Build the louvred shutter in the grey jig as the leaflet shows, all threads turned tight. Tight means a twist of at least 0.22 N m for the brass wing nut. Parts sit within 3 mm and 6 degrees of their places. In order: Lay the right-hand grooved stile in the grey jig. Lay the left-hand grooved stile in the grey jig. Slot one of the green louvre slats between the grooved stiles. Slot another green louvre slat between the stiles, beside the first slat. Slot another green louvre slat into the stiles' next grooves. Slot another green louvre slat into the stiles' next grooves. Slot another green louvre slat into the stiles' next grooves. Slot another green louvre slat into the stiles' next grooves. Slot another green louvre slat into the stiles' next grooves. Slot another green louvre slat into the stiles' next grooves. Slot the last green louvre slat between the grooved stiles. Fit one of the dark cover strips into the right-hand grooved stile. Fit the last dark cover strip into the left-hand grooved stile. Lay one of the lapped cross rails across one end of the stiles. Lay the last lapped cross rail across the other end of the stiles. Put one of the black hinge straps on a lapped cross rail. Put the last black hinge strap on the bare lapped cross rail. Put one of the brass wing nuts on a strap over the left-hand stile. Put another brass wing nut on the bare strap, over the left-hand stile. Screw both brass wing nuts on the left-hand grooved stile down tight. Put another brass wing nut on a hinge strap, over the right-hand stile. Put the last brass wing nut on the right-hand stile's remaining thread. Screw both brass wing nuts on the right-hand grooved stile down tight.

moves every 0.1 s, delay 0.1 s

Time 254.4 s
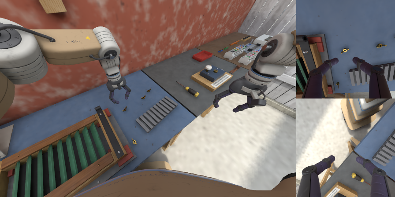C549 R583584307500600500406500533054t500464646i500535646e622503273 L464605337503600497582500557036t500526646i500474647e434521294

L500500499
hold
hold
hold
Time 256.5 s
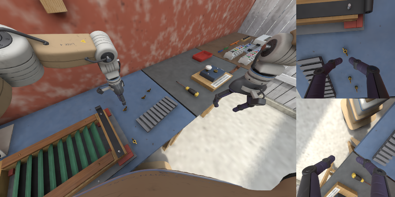C550 R583585308500600500406500533054t500464646i500535646e622503273 L463609336502600502433500575015t500516646i500484646e429523294

L499501496499459500500e504501500
L498501497500459500500e502504501
L498501497500459500500e502501500
L498502497500459500500
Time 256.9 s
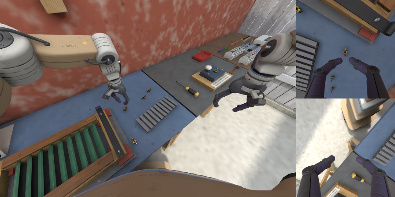C550 R583585308500600500406500533054t500464646i500535646e622503273 L463610335500600502403500525015t500516646i500484646e429523294

L499501498500459500500e504501500
L499501497499459500500
L499501498499459500500e504503501
L498502497500458500500
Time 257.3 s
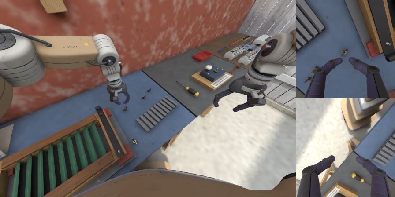C550 R583584308500600500406500533054t500464646i500535646e622503273 L463610335499600502403500475015t500516646i500484646e430523294

L498501498500459500500e503501500
L498502497500459499500
L499501497500459499500e503501500
L499501497500459500500
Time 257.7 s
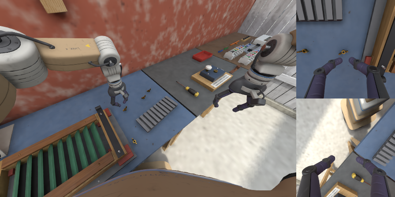C550 R583584308500600500406500533054t500464646i500535646e622503273 L463611334499600501439500421015t500516646i500484646e430525294

L498501498500459500500e504500500
L498502497500458500500
L498501497500459499500
L498502497500459499500
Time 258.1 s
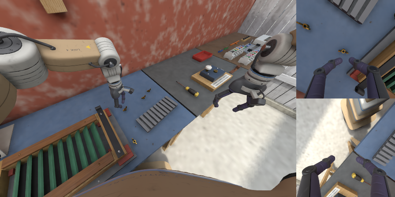C550 R583585308500600500406500533054t500464646i500535646e622503273 L462613334499600500493500400015t500516646i500484646e430526294

L498501498500462500500
L500501498500465500500e501514503
L499500498500474500500e502519502
L498500498500487500500
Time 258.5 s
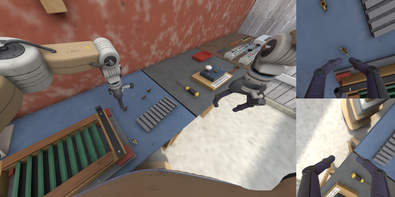C550 R583585308500600500406500533054t500464646i500535646e622503273 L462613334500600500540500408015t500516646i500484646e429530295

hold
L499499498500500500500
hold
hold
L500499500500514500500e506493501
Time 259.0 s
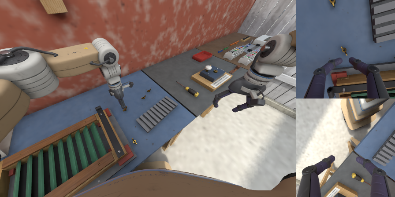C550 R583585308500600500406500533054t500464646i500535646e622503273 L462614334500600499550500414015t500516646i500484646e429534295

L500499501500528500500e507486500
L500499501501538500500
L500499500500541500500
L501499501500542499500
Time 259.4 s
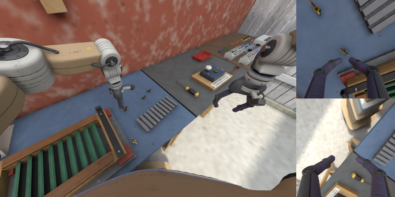C550 R583585308500600500406500533054t500464646i500535646e622503273 L463614335499600500505500400015t500516646i500484646e431529295

L501499501500543499500e507493499
L501499501500543500500
L501499501500542500500
L501499502501543499500
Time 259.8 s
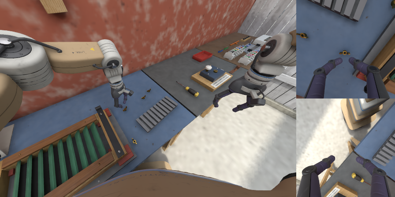C550 R583585308500600500406500533054t500464646i500535646e622503273 L464614336499600500447499416015t500516646i500484646e433526294

L500499502501543499500
L500499501500543500500
L501499501500543500500
L501499501500543500500
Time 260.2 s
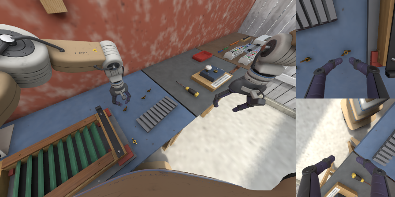C550 R583585308500600500406500533054t500464646i500535646e622503273 L464615337500600500408500461015t500516646i500484646e436524294

L501499501500543500500e506501500
L500499501500543500500
L501500501500542500500e506507501
L501499501501536500500
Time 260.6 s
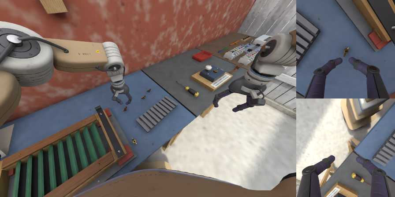C550 R583585308500600500406500533054t500464646i500535646e622503273 L465615339500600500402500522015t500516646i500484646e438524294

L500499500500528500500
L499499499500519500500e505504500
L499499499500511499500
hold
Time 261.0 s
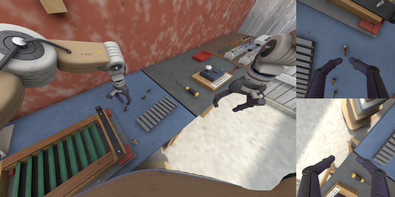C550 R583585308500600500406500533054t500464646i500535646e622503273 L465615339500600500413500550015t500516646i500484646e438524294

L499499498500501500500
hold
hold
hold
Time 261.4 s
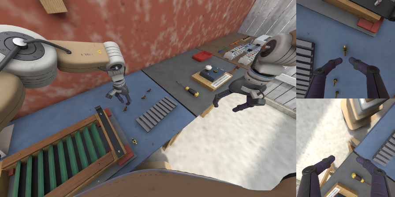C550 R583585308500600500406500533054t500464646i500535646e622503273 L465615339500600500414500551015t500516646i500484646e438524294

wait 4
L499511498500498500500
L498522498500497500500
L498524498
L499519498t500495500i500505500e504521503
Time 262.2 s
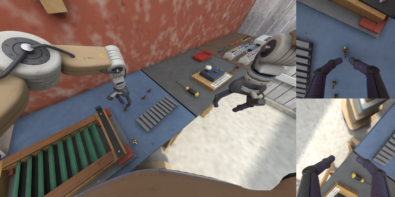C550 R583585308500600500406500533054t500464646i500535646e622503273 L465621339500600499413500548015t500516646i500484646e439530294

L499513498e504517501
L499507498t500495500i500505500
L499501498t500495500i500505500
Lt500495500i500505500
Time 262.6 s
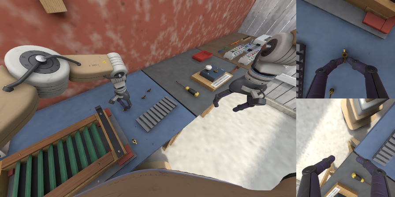C550 R583585308500600500406500533054t500464646i500535646e622503273 L465626339500600500413500548007t500512646i500488647e439533294

Lt500495500i500505500
Lt500499499i500502499
Lt500491495i500515493
L499499498500499500500t500482490i500527484
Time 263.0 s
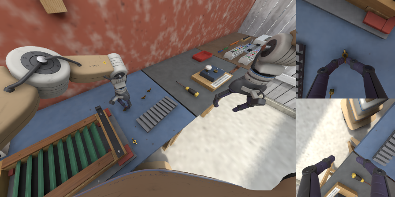C550 R583585308500600500406500533054t500464646i500535646e622503273 L465626339500600500413500548001t500508647i500491647e439534295

Lt500476486i500534478
hold
L498497498
L499486498
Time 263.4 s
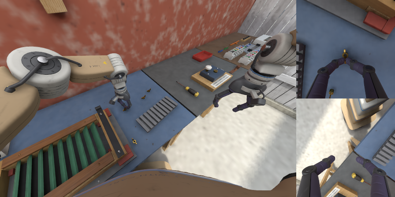C550 R583585308500600500406500533054t500464646i500535646e622503273 L465626339500600500412500548000t500507645i500492646e439534294

L499474498
L499466498
L499463498
L499468498
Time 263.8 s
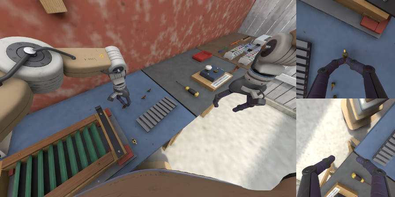C550 R583585308500600500406500533054t500464646i500535646e622503273 L465616339500600500412500548000t500506645i500492646e438525294

L499474498
L499482498
L499488498
L499494498
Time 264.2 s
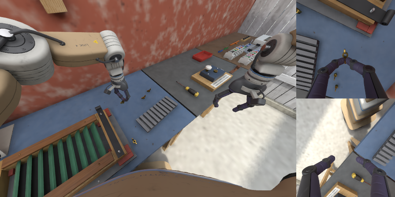C550 R583585308500600500406500533054t500464646i500535646e622503273 L465607339500600500412500548000t500506645i500492646e438521293

L499497498
hold
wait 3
B500500506
B500500516
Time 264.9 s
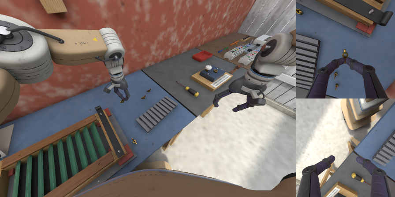C550 R583585308500600500406500533054t500464646i500535646e622503273 L465606339500600500412500548000t500506645i500492646e438521293

B500500529
B500500540
B500500552
B500500562
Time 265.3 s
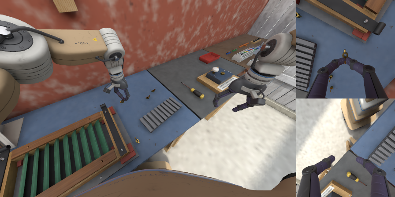C550 R582585308500600500406500533054t500464646i500535646e620503276 L465606339500600500412500548000t500506645i500492646e437521292

B500500569
B500500575
B500500578
B500500581
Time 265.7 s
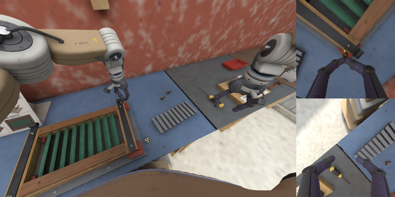C550 R583585308500600500406500533054t500464646i500535646e621503273 L465606339500600500412500548000t500506645i500492646e438521293

B500500583
B500500581
B500500576
B500500572
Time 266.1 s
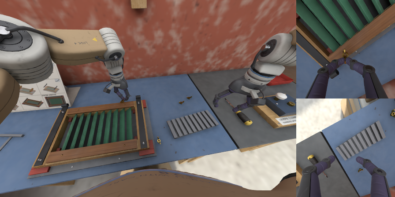C550 R583585308500600500406500533054t500464646i500535646e622503273 L465606339500600500412500548000t500506645i500492646e438520293

B500500564
B500500557
B500500547
B500500536
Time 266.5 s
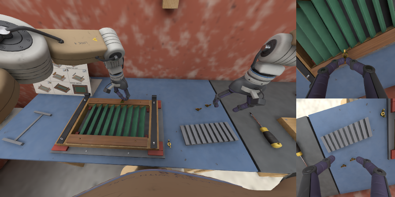C550 R583585308500600500406500533054t500464646i500535646e622503273 L465606339500600500412500548000t500506645i500492646e438520293

B500500522
B500500511
hold
hold
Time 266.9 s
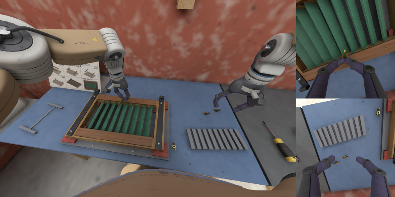C550 R583585308500600500406500533054t500464646i500535646e622503273 L466606339500600500412500548000t500506645i500492646e439520293

hold
hold
R504504504500488500500t500510500i500490500 L484494487500489500500
R510509511500475500500t500512500i500488500 L468489476500477499500e450486498
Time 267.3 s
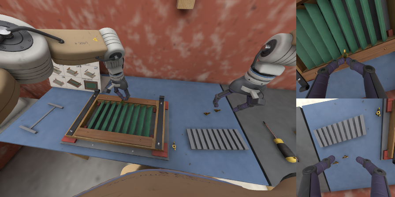C550 R583585309500600500404500528052t500466646i500534646e622504273 L463605338499600500410500543000t500506645i500492646e435520293

R512513515500467500500t500512500i500488500 L457484468500470499500e436481492
R514514516501464499500t500512500i500488500 L454483464499467499500e438480485
R515515516501462499500t500502499i500496499 L453483462499465498500e440484480
R516515517501461500500t500510497i500485495 L452484462499464498500e443485474
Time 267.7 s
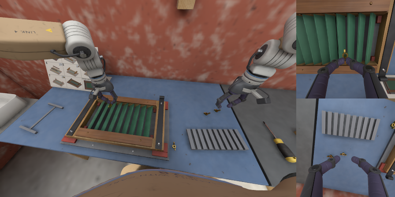C550 R590592315500600500402500479023t500480646i500520646e622507275 L446599325502600501400502500000t500506645i500492646e408512287

R516515517500462500500t500501500i500498500 L452483463499464499500e448487470
R516515518501461499500t500510497i500486496 L452483462499464499500e451489466
R515515517501462499500t500500502i500502503e497511511 L453484463499465499500e456488462
R515515517501462500500t500505499i500493498e498515512 L452484463500465499500t500479488i500534478e458491458
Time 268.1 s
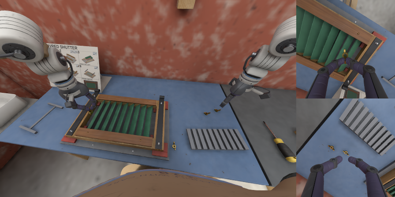C550 R596598323500600499427500432007t500487644i500511644e621510279 L427593310503600502412504452000t500506645i500492646e387506273

R515515517501461500500t500496502i500505502e497515512 L452483463500464499500e460496455
R516515517501461500500t500498501i500504501e496514512 L453483463500465500500e465497453
R514515516501462499500i500505502e495514512 L461486468499471500500e475499460
R513517515501464499500e495516512 L470489475499477500500e482502469
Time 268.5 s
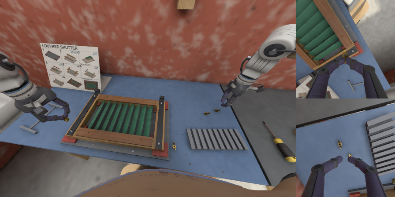C549 R603606331500600499473499404014t500484646i500515646e621516284 L409587297503600505444506417000t500507645i500493646e372506254

R509519510501476500500e496516510 L480493483499484500500e490502480
R505520504e499516507 L488495490499490500500e496499489
R502515500501498500500e500512504 L494497495
R500508499e500509503
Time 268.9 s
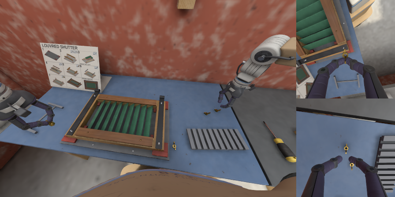C549 R606613334500600500494500400015t500484646i500515646e620521286 L403585293503600505458506409000t500507645i500493646e369506248

R500503499e500507502 L500499498500500501500
Re499504502
hold
hold
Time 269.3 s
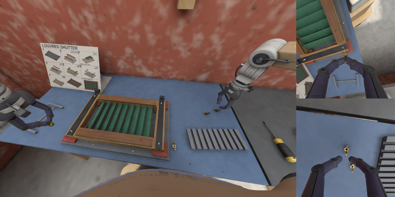C549 R606615334500600500494500400015t500484646i500515646e621524286 L403585292502600505458505409000t500507645i500493646e369506247

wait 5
R499511498500501500500
R498522497500503500500
R499525497e497518506
R499519498t500504500i500496500e499515504
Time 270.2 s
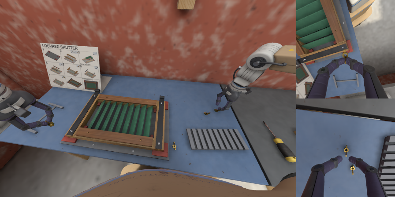C549 R605619333500600500492500400015t500484646i500515646e621526287 L403585292502600505458505409000t500507645i500493646e369506248

R500512498
R500507499t500504500
Rt500504500i500496500
Rt500504500i500496500
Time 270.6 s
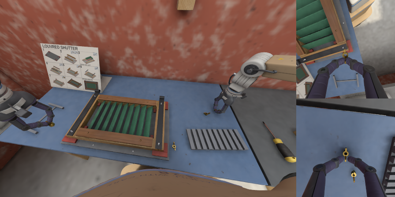C549 R605626333500600500492500400008t500487646i500512646e620531288 L403585292502600505458505409000t500507645i500493646e369506248

Rt500504500i500496500
Rt500504500i500496500
Rt500501500i500499500
Rt500509496i500486494
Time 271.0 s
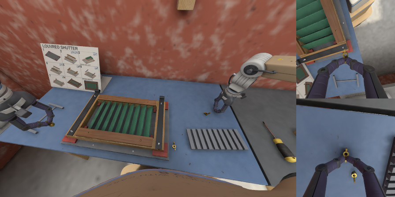C549 R605627333500600500492500400002t500491646i500509647e620531288 L403585292502600505458505409000t500507645i500493646e369506248

R500497498t500517490i500474484 L499501500500498500500
R500484498t500523486i500467478 L498515503500489500500
R499470499 L497532507500478500500
R498461499i500468479 L497545509500471500500
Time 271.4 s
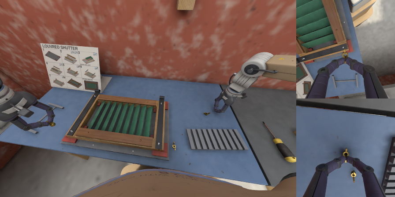C549 R605623333500600500492500400000t500493645i500507646e621529286 L402590294502600505468505405000t500507645i500493646e368509251

R496461497500498500500 L496548510501469500500
R487470491499486500500 L497539507501475500500
R476480485499472500500 L498527504501484500500
R468490481499462499500 L500514501501493500500
